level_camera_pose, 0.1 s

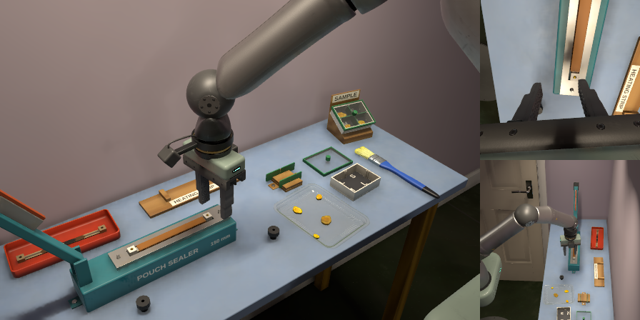R -39 576 665, 1 100 -1, -71 1 71, 49. Camera 685, 1 58 81, 100 -1 0
R490644416501600499429501571049

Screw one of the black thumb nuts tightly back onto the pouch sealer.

R503644419500600499420501559049
